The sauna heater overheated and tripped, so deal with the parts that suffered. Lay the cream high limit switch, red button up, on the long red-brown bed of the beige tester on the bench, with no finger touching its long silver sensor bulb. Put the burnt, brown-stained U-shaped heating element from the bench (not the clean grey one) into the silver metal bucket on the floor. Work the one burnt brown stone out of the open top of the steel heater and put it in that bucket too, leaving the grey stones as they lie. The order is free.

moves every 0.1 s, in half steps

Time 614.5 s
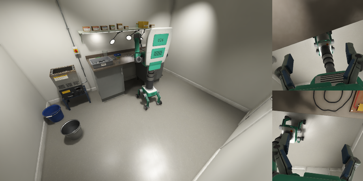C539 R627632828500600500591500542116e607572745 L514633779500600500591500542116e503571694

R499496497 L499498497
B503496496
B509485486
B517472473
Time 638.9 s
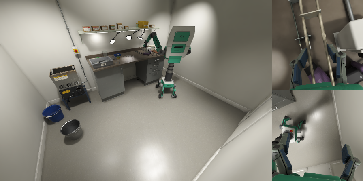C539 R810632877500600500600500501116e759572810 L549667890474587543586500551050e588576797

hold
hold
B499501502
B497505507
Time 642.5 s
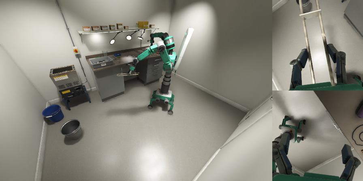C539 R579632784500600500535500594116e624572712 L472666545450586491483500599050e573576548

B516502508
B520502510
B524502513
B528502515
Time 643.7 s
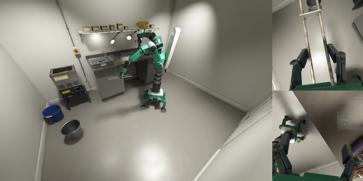C539 R511632779500600500519500598116e570572715 L445667526453587484467500594050e546577545

B557505530
B560506532
B562506533
B564506533
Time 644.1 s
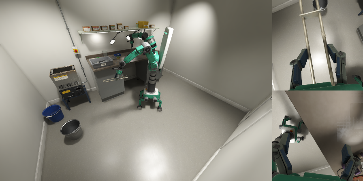C539 R473632772500600500509500600116e539572713 L432667514454587479458500591050e530577542

B567507535
B569507536
B570507537
B572507538
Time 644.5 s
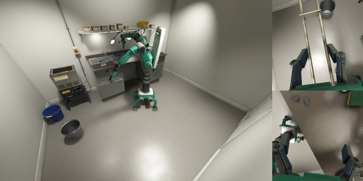C539 R430632759500600500498500600116e503572708 L418667498457587474449500586050e513577537

B573508538
B574508539
B575508540
B577508540
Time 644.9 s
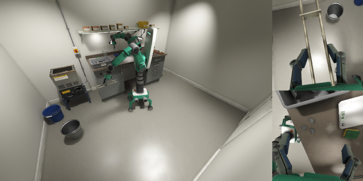C539 R387632740500600500487500599116e465572698 L404667479460587469439500579050e495576529

B576508540
B577508540
B577508541
B577508541
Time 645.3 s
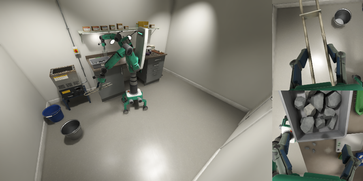C539 R344632715500600500475500597116e427572683 L393667458464587465430500571050e477577519

B577508541
B577508540
B576508539
B575507539
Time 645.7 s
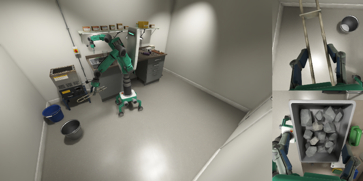C539 R305632685500600500464500593116e391572663 L384667436469587461422500562050e460577506

B574507539
B573507539
B571508538
B570507537
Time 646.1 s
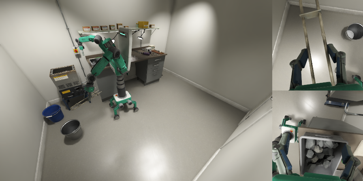C539 R271632653500600500453500588116e359572641 L379667415473587458415500553050e446576493

B568507535
B566507534
B564507534
B561506533
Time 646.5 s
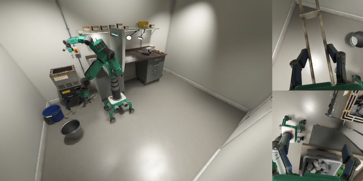C539 R245632621500600500444500583116e332572617 L376667395478587455410500544050e434576479

B559505531
B556505529
B554505528
B551505527
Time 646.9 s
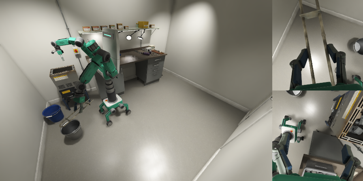C539 R225632592500600500437500578116e312572595 L375667378482587453407500536050e426576467

B547504525
B544504523
B542504522
B538503520
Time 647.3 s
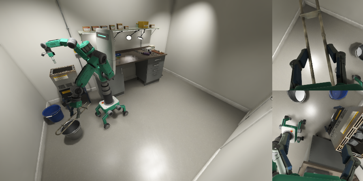C539 R211632567500600500432500573116e297572576 L375667364485587452404500530050e420576456

B534503518
B530502516
B527502514
B523502512
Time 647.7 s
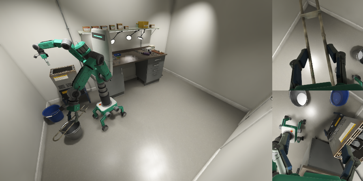C539 R202632551500600500429500570116e287572563 L376667355487587452403500525050e416576449

B520502510
B516501508
B511501506
B507501504
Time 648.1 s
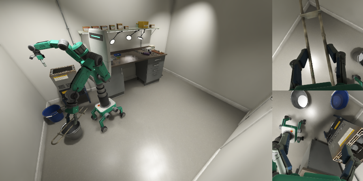C539 R198632542500600500427500569116e283572556 L376667351488587451403500523050e414576445

B504500502
hold
hold
hold
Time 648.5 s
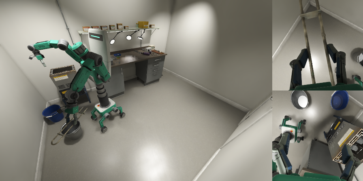C539 R198632542500600500427500568116e282572555 L376667351489587451403500523050e413576444

hold
hold
R494504515500498500486
R488510535
R477520558500496500500
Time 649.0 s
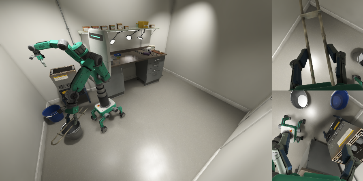C539 R197633544500600500427500568115e281572556 L377667350488587451403500523050e413576444

R469526574500494500500
R464532587500494500500
R463534594500492500500e457500538
R462534595499492502500e454502539
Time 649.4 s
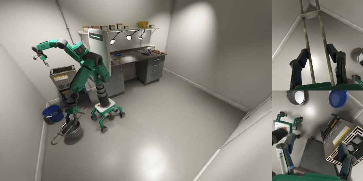C539 R190640561501600500423500564102e273571564 L376667351488587451403500523050e413576444

R461534593499492502500e453504541
R461534593500492500500
R461534593502492501500
R461534593502494501500
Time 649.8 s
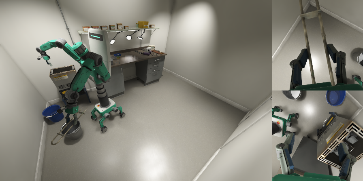C539 R181647581501600500419501559102e263572575 L376667351488587451403500523050e413576444

R463534594500494500500
R463534594500492500500
R463536594501492503500e451524548
R462534591501492503500e452528547
